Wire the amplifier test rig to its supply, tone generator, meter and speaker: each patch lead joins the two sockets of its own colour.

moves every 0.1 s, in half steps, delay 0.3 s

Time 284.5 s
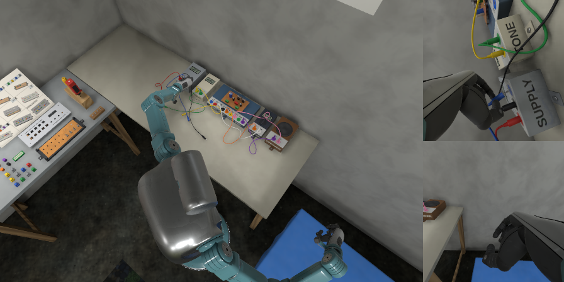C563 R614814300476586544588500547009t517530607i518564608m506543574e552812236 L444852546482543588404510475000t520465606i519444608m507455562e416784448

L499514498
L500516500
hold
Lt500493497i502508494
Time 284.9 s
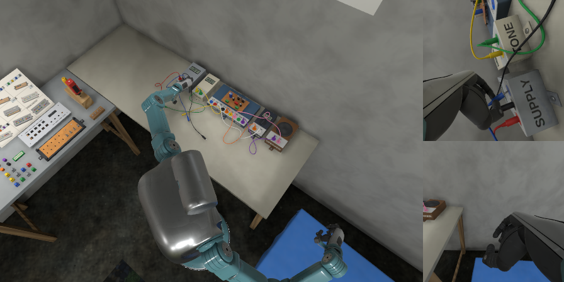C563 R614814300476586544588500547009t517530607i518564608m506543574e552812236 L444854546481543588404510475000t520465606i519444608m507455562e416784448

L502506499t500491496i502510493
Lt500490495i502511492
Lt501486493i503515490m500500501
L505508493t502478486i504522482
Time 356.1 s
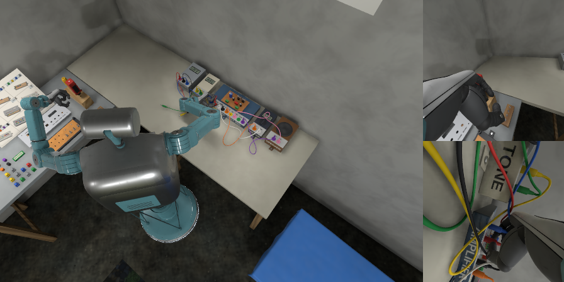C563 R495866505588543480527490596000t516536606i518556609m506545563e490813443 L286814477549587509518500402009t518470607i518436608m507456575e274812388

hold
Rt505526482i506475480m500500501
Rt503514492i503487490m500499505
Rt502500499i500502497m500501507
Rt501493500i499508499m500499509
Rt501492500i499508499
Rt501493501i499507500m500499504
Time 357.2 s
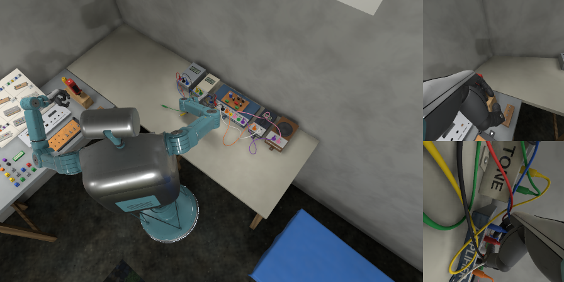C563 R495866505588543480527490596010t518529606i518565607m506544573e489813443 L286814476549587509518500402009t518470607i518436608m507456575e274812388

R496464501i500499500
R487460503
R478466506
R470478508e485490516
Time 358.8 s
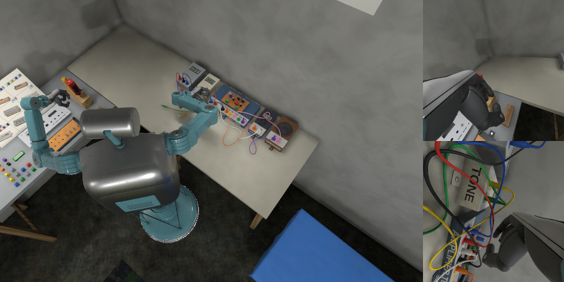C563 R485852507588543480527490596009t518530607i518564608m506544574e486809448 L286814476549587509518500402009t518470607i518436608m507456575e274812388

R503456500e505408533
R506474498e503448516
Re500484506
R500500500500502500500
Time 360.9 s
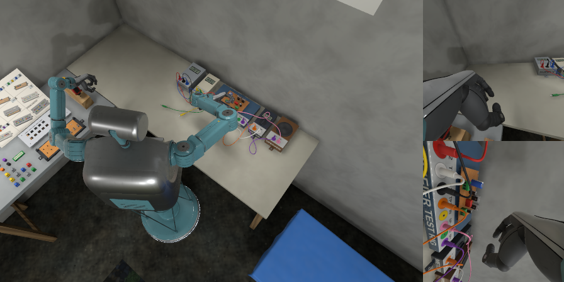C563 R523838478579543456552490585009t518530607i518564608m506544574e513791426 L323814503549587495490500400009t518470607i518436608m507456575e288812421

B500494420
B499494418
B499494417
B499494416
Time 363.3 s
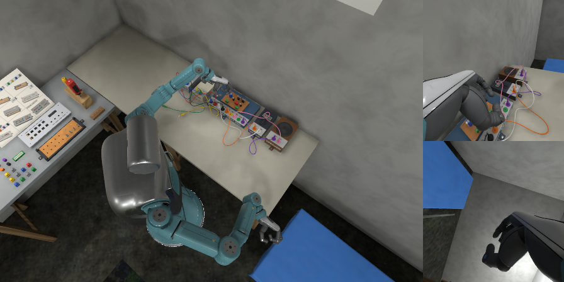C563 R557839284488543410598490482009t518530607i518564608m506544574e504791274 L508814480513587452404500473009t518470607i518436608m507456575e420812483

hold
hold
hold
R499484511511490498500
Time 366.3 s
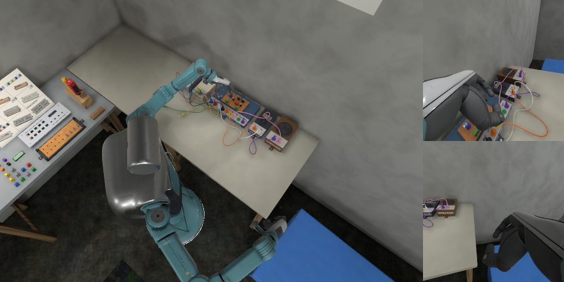C563 R558814310486587548596500529009t518530607i518564608m506544574e480777242 L509814479513587452404500474009t518470607i518436608m507456575e420812483

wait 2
L500502500
L496510498503506503500
L487526498505514506500
L477544498506524510500e487492506
L466564498509534513500e481488509
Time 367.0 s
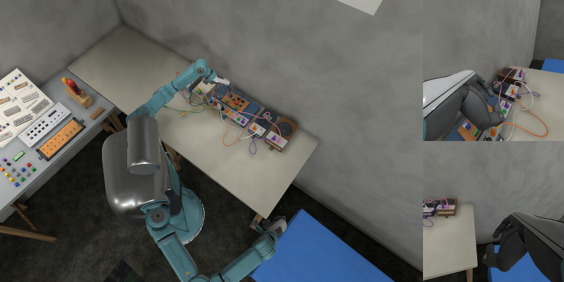C563 R558814310486587548596500529009t518530607i518564608m506544574e480777242 L509814479513587452403500474009t518470607i518436608m507456575e420812483

L455576500510542518500e478488511
L443586502509548519500e478488511
L430590505505554517500e474486512
L417590511501558513500e471484512
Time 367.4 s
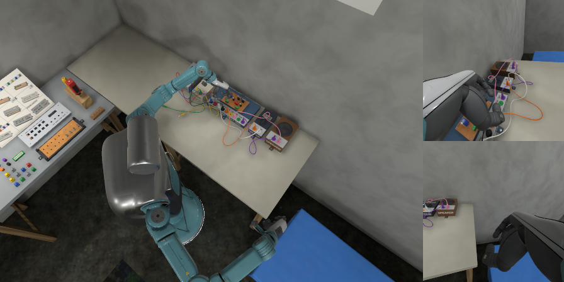C563 R558814310486587548596500529009t518530607i518564608m506544574e480777242 L504823479500590456401495490009t518470607i518436608m507456575e418811484

L405588516496558511500e469482514
L401580520492556507500e469480514
L399574524490552504500e471478512
L399562527486546499500e472478511
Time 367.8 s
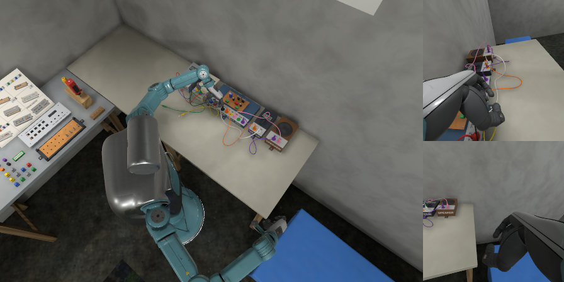C563 R558814310486587548596500529009t518530607i518564608m506544574e480777242 L489841480473590464405483527009t518470607i518436608m507456575e412808486

L403552529483540496500e477480510
L410542528485534492500e477480510
L420532527486528491500e480482507
L432522525489522491500e484482506
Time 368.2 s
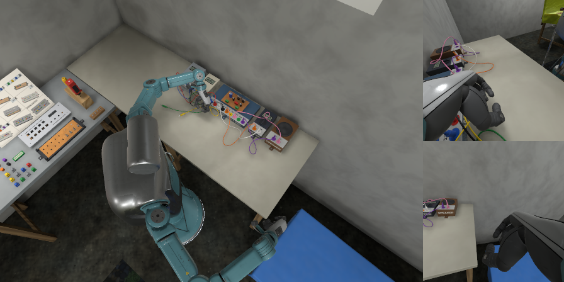C563 R558814310486587548596500529009t518530607i518564608m506544574e480777242 L467857485459586471422484561009t518470607i518436608m507456575e406804489

L443516520492516491500e486486505
L458510516493510492500e487490503
L474506510496506495500e493494501
hold
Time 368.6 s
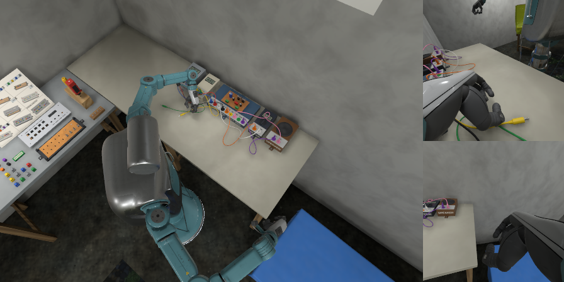C563 R558814310486587548596500529009t518530607i518564608m506544574e480777242 L450864491458586470436495577009t518470607i518436608m507456575e401800491

L498500501
hold
hold
L489524494511500506500
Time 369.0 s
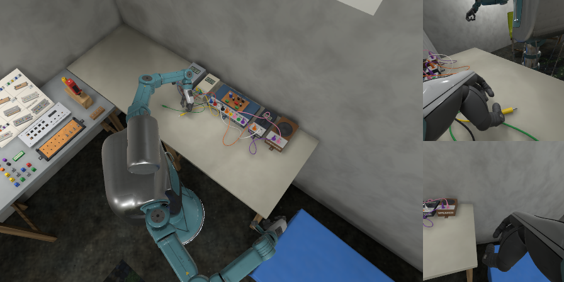C563 R558814310486587548596500529009t518530607i518564608m506544574e480777242 L444866493460587470440500580009t518470607i518436608m507456575e399798491

L480546489520500511500
L477554489520498511500
L483552493515498508500
L492546497508500503500
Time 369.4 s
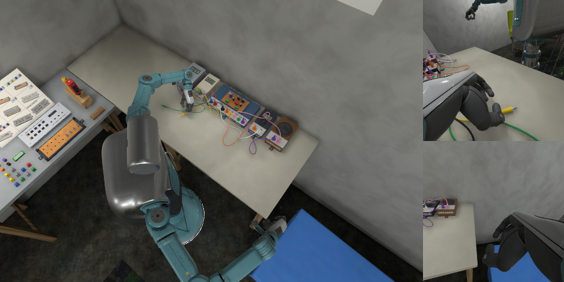C563 R558814311486587548596500529009t518530607i518564608m506544574e480777242 L443867493459587472440497580009t518470607i518436608m507456575e399798491

L499534498
L500518500
hold
hold
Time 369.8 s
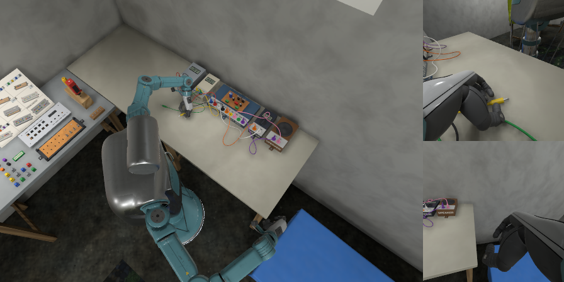C563 R558814310486587548596500529009t518530607i518564608m506544574e480777242 L439878492453587482440485579009t518470607i518436608m507456575e397800490

hold
Lt500495500i500503502
hold
Li500504501
Lt500498499i500504500
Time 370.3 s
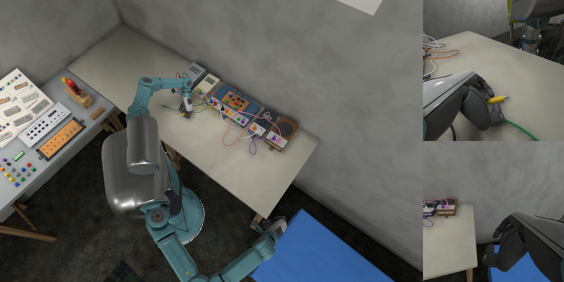C563 R558814310486587548596500529009t518530607i518564608m506544574e480777242 L439880492454587482440485579008t518470607i518437607m507456575e398801490

Lt499498500i500504501
Lt500502499i500499500
Lt500500499i500501499m500500498
Lt500498498i500502499m500500497
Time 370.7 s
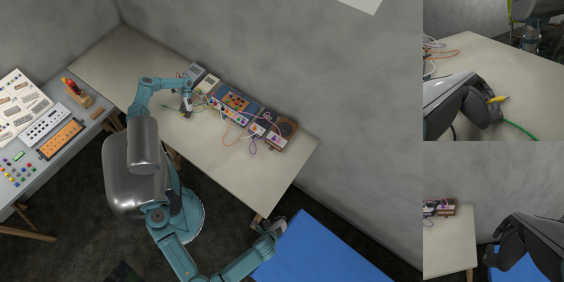C563 R558814310486587548596500529009t518530607i518564608m506544574e480777242 L439880492454587482440485579001t518465607i518442607m507456575e398801490

L498502501t500498499m500500497
L498500501t500498499i500503499m500500497
L498496501t500498499m500500497
L498490501m500500497
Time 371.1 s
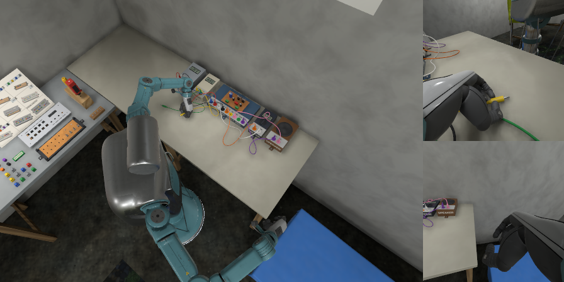C563 R558814310486587548596500529009t518530607i518564608m506544574e480777242 L439880492454587482440485579001t518465606i518442607m507456572e398801490

L500482500t500498500i500502500m500500497
L500476500t500499500
L500472500
L500466500t500498499
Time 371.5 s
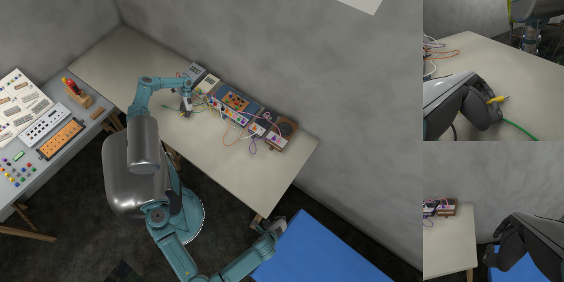C563 R558814311486587548596500529009t518530607i518564608m506544574e480777242 L439878492454587482440484579001t518466606i519443607m507456568e397800490

L500472500i500502499m500500501
L500486500
hold
hold
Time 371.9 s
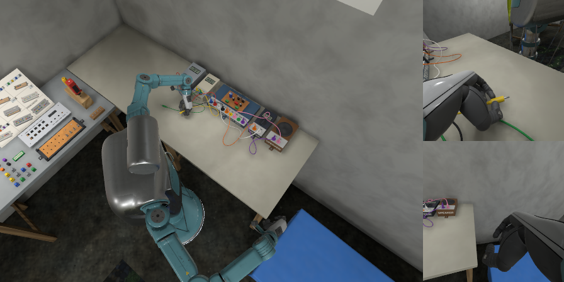C563 R558814311486587548596500529009t518530607i518564608m506544574e480777242 L439872492454587482440484579001t518466606i518443608m507456567e395796491

L510474499506498500500t500497499i500503499
L526448496514496504500t501495498i501505497m500500499
L553442491525494505500t501493497i502507496m500499498
L578450485532490504500m500500497
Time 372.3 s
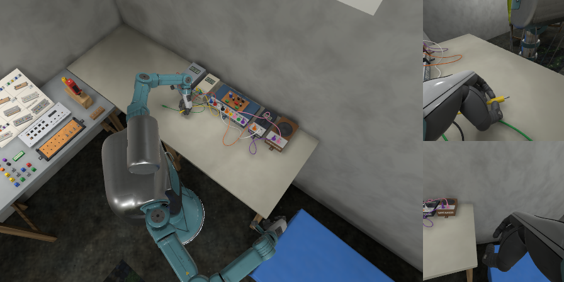C563 R558814311486587548596500529009t518530607i518564608m506544574e480777242 L440870492454587483440483578001t518466606i518443608m507456568e394794492

L588460479540488503500t500493497i501507496m500500497
L587468472544486502500m500500497
L578474464547482499500m500499498
L571478459548480498500
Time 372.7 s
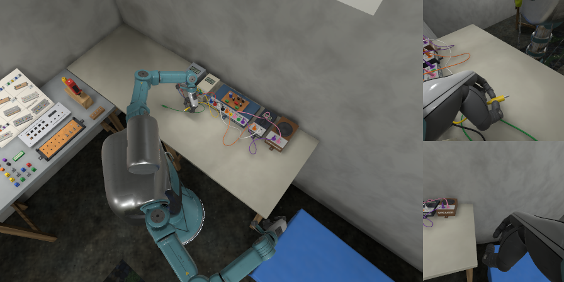C563 R558814310486587548596500529009t518530607i518564608m506544574e480777242 L454859489452587500436465568000t518465606i519444608m507456565e397791493

L565480456549478495500
L563480453547478490500
L560482453549478486500
L556482454548476485500
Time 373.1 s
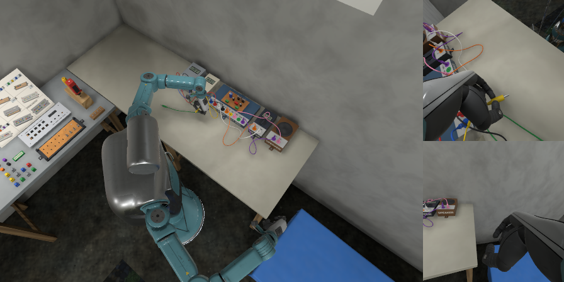C563 R558814310486587548596500529009t518530607i518564608m506544574e480777242 L467855483451585521429447547001t518465606i519444607m507455563e404795492

L555482457548476482500t500491496i502508495
L559482461547476480500t500490495i502510494
L563482472545476479500t500488494i502511493
L565480483544476477500t500490495i502511494
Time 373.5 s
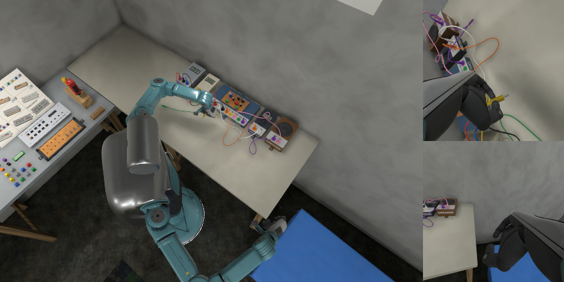C563 R558814310486587548596500529009t518530607i518564608m506544574e480777242 L480850474454578541418444515001t518465606i519444607m507455563e416802489

L567480500543476473500t500492496i502509495m500500499
L566480514543476473500t500491495i502510494e560500469
L563482530542478472500t501489494i502511493
L564484543540478470500t501487493i502513492
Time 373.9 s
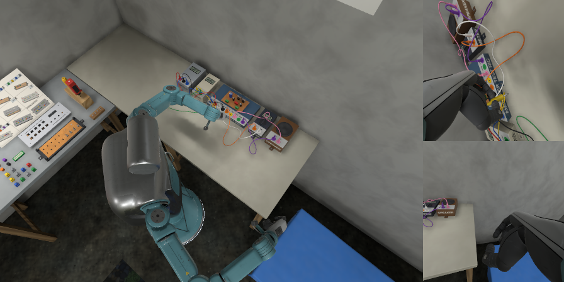C563 R558814310486587548596500529009t518530607i518564608m506544574e480777242 L493846470457569558411458483000t518465606i519444608m507455563e432808480

L562492552539480471500t501486492i503514491
L563500560536482471500t501485492i502515490
L561518564533484474500
L554536562527488476500
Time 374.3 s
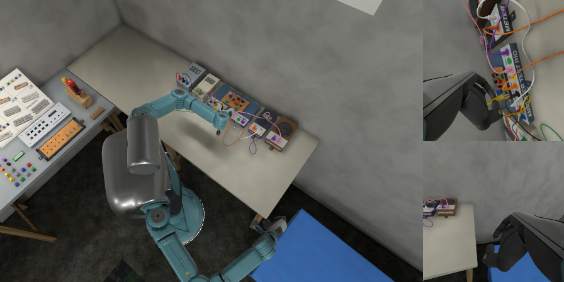C563 R558814310486587548596500529009t518530607i518564608m506544574e480777242 L509842478459558571410490457000t518465606i519444608m507455562e445808472

L533560540517494486500
L512576516
L501572504
L498556501
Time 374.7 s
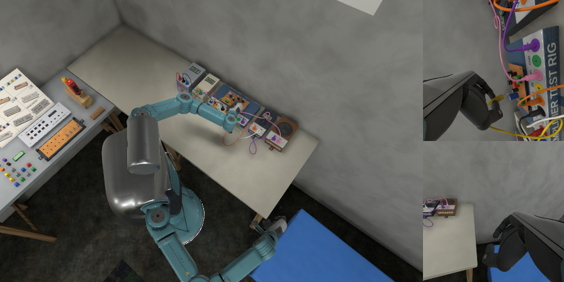C563 R558814310486587548596500529009t518530607i518564608m506544574e480777242 L519848490460550577415513448000t518464606i519444608m507455562e451811465

L498532501t501489494i503512492
L498512501500500500500t500492496i501508496
Lt500493496
hold
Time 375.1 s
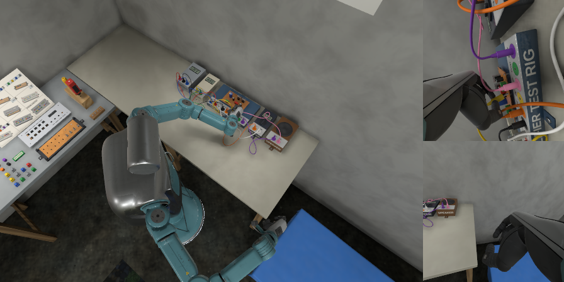C563 R558814310486587548596500529009t518530607i518564608m506544574e480777242 L520859490461550577415513449000t518464606i518444608m507455562e451815461

hold
L492508499503502503500
L485514498505502506500e497502503
L482512492
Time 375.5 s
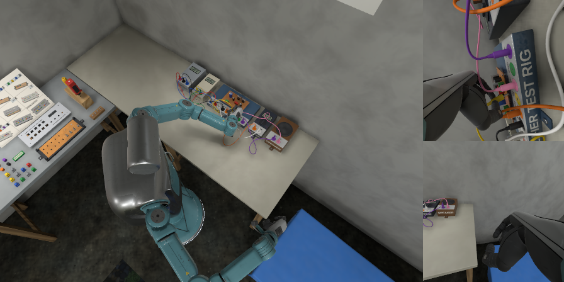C563 R558814310486587548596500529009t518530607i518564608m506544574e480777242 L520860490461550577415513449000t518465606i518444608m507455562e451815461

L487504488
L489502488501500502500
L495502494
hold
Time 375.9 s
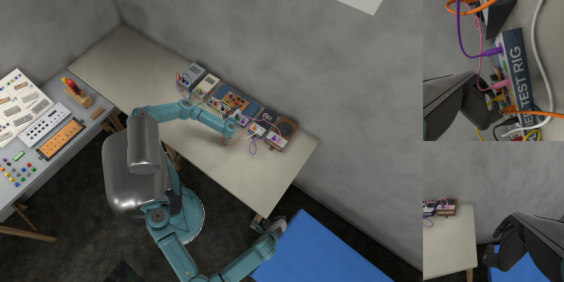C563 R558814310486587548596500529009t518530607i518564608m506544574e480777242 L517861489460547579414512450000t518465606i518444608m507455562e451816461

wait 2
L499502498
L499506498
L500512500
L500514500
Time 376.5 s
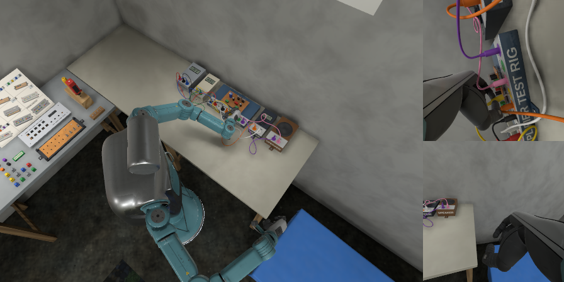C563 R558814310486587548596500529009t518530607i518564608m506544574e480777242 L516862488460546579414512450000t518465606i518444608m507455562e450816461

L500510500
Lt501492496i502508495
Lt501490495i502510494
Lt501489494i502511493
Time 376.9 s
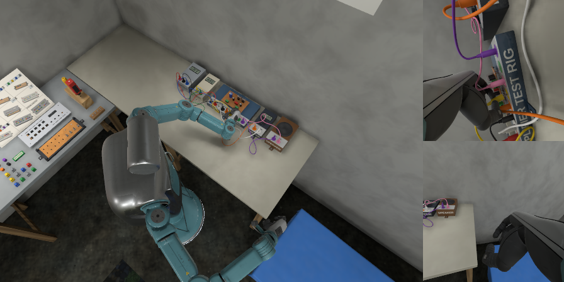C563 R558814310486587548596500529009t518530607i518564608m506544574e480777242 L516863488460546579415512450000t518465606i518444608m507455562e450817460

Lt502487493i503513492
Lt502486492i503514491
Lt502484491i503515490
hold
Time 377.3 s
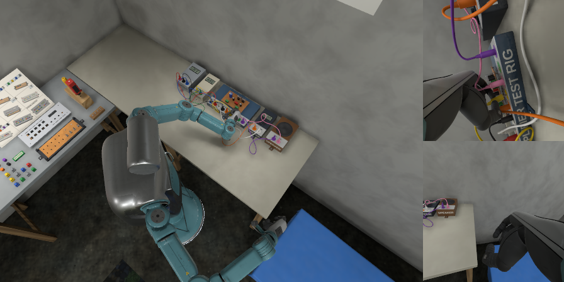C563 R558814310486587548596500529009t518530607i518564608m506544574e480777242 L516864488460546579415512450000t517464606i518444608m507455562e450817460

Lt502483490i503517489m500500501
L500504500t504475483i505524481
L504504499t504473480i505526478
L506506498i506526478
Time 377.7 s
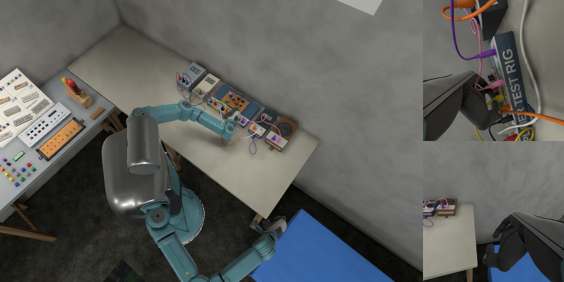C563 R558814310486587548596500529009t518530607i518564608m506544574e480777242 L516864488460546579415512450000t518464606i519443609m507455562e450817460

L507506499
L506508500t505472479i507527477
L503510500
L502514499
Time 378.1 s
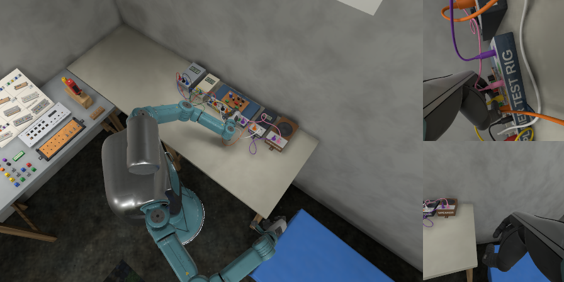C563 R558814310486587548596500529009t518530607i518564608m506544574e480777242 L516864487460546579415512449000t517464606i519443609m507455563e451817459

L499518498
L499522498
L499522498
L499520498
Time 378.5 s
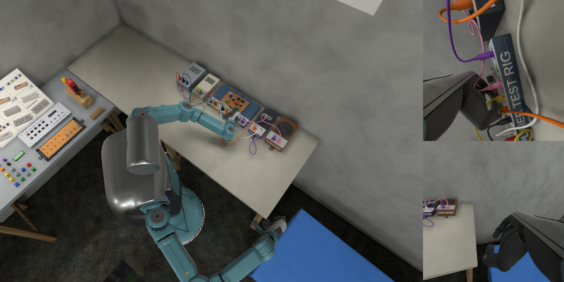C563 R557814310486587548596500529009t518530607i518564608m506544574e480777242 L517865487460546579415512450000t516463607i518443609m507455563e451818458

hold
hold
L497512500
L497506500
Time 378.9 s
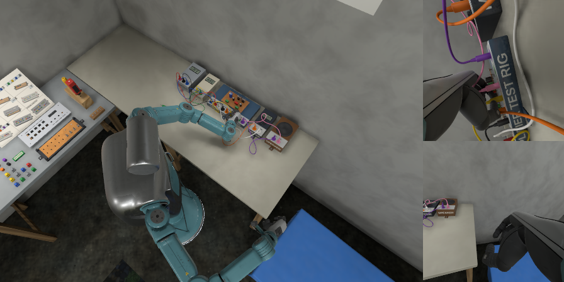C563 R557814310486587548596500529009t518530607i518564608m506544574e480777242 L517866487460546579415513449000t515463606i518443610m507455563e451818457

L497500500
L497496500
hold
hold
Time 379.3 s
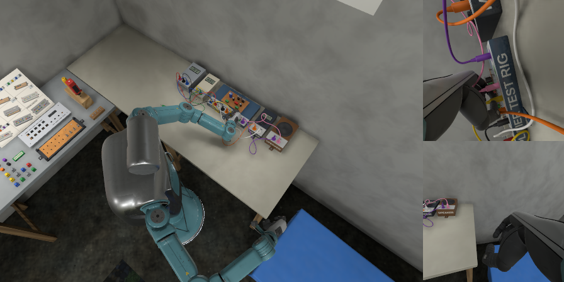C563 R558814310486587548596500529009t518530607i518564608m506544574e480777242 L517866487460546579415512450000t515463606i518443610m507455563e451818458

L500500500
hold
hold
hold
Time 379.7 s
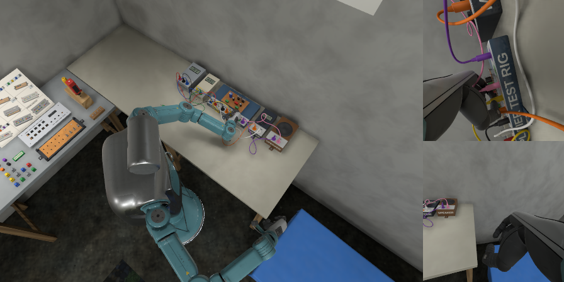C563 R558814311486587548596500529009t518530607i518564608m506544574e480777242 L517866487460546579414512450000t516463606i518443610m507455563e451818458

Lt506475481i507526478
Lt504486492i504514489m500501504
Lt502501499i500499496m500500506
Lt502507500i500493498m500502508
Lt501508500i499492499m500500503
Lt501508501i499493500m499500503
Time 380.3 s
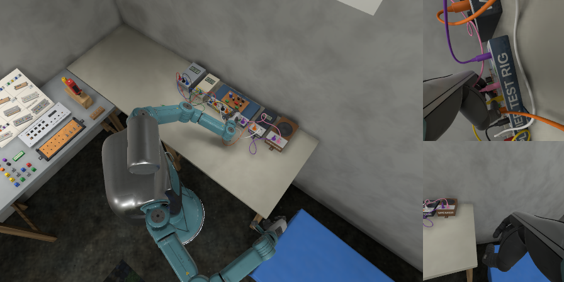C563 R558814310486587548596500529009t518530607i518564608m506544574e480777242 L517866487460546579414512450000t516463607i518443609m507456565e451818458

Lt500503500i499498500m499500505
Li500501500m499500506
L498492501t500499500
L498476501
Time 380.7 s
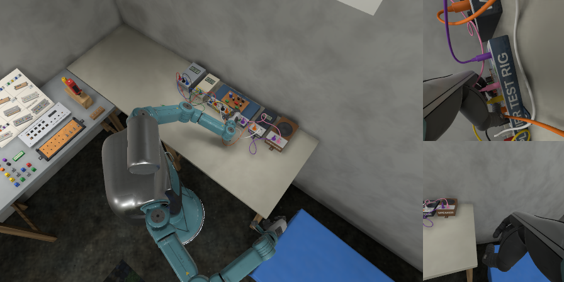C563 R558814310486587548596500529009t518530607i518564608m506544574e480777242 L517866487460546579414512450011t518471606i517434607m506456571e451818458

L502464496i500501500m500500499
L506460489
L511466480
L513478473
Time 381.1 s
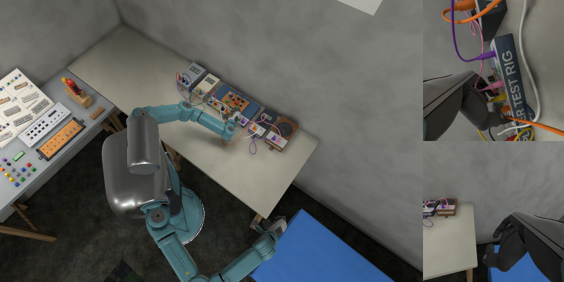C563 R558814310486587548596500529009t518530607i518564608m506544574e480777242 L517863487460546579414512450010t518471606i518435608m506457576e451818459

L516488467
L518492469500500500500
L515496474
L507498486
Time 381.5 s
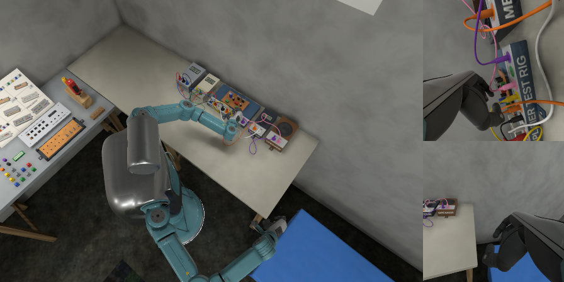C563 R558814310486587548596500529009t518530607i518564608m506544574e480777242 L519857482460546579414512450009t518470606i518435608m506457575e453816458

hold
hold
hold
L493472501497504503500e494482527
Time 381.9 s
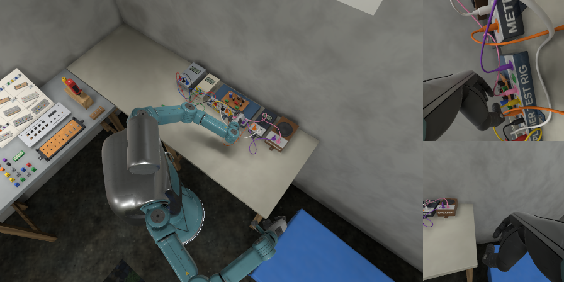C563 R558814310486587548596500529009t518530607i518564608m506544574e480777242 L521856478460546579414512450009t518470606i518435608m506457575e455816455

L481446506491510508500
L451446514483518514500
L422464520477526520500
L406482523473532524500
L406494523471534525500
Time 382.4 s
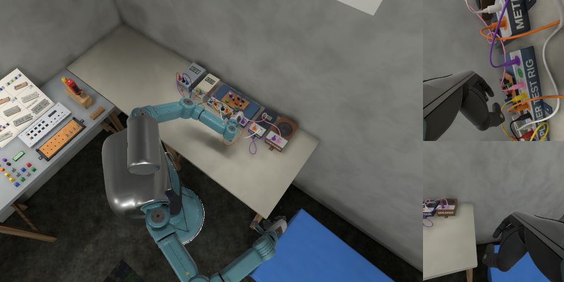C563 R558814310486587548596500529009t518530607i518564608m506544574e480777242 L517848479464549579410504456009t518470606i518435608m506457575e450812465

L409500521470536526500
L414502520468538528500
L416504520467538529500
L419506520467538529500
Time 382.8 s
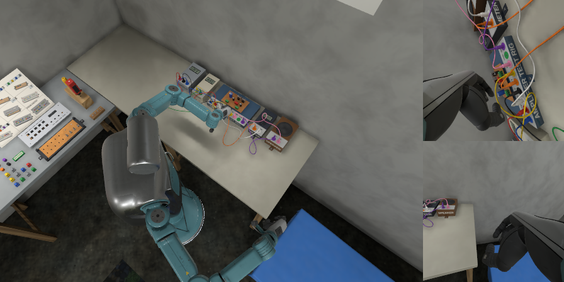C563 R558814311486587548596500529009t518530607i518564608m506544574e480777242 L500846483472558577404485477009t518470606i518435608m506457575e434808480

L424506519467538529500
L431504518468534528500
L458502513479522516500
L484502506
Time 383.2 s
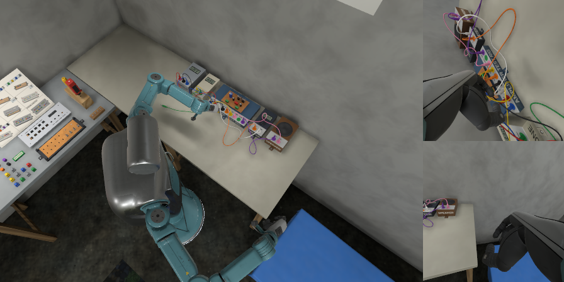C563 R558814311486587548596500529009t518530607i518564608m506544574e480777242 L483847487480570569408463510009t518470606i518435608m506457575e411796492

L498502501497500503500
hold
hold
hold
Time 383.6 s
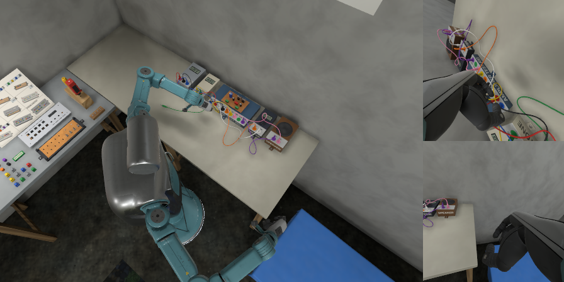C563 R558814310486587548596500529009t518530607i518564608m506544574e480777242 L476848489482576563414457527009t518470606i518435608m506457575e400786494

L497502503501502502500
L490510506502504509500
L479518513500508518500
L466526519500512527500e506492500
L453534525499516535500e501490502
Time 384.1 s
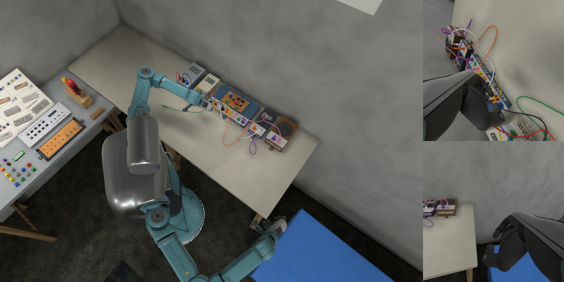C563 R558814310486587548596500529009t518530607i518564608m506544574e480777242 L476848489481576563414456527009t518470606i518435608m506457575e400786494

L443536529497520542500e503494500
L431540531494524551500e506496500
L424538532486526554500e506498500
L419536531481530557500e501494502
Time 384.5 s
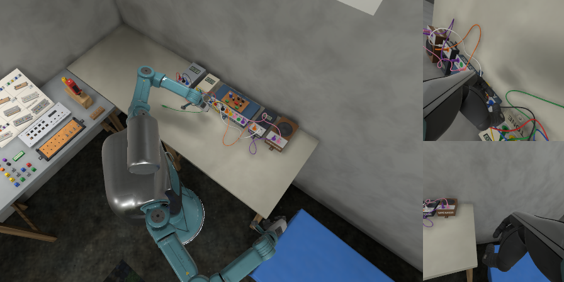C563 R558814310486587548596500529009t518530607i518564608m506544574e480777242 L469853493473571565426441534009t518470606i518435608m506457575e400785494

L413532531472532556500e501494502
L410526528467532553500e501492502
L412520524458532550500e500496500
L416514520452530542500e500494500
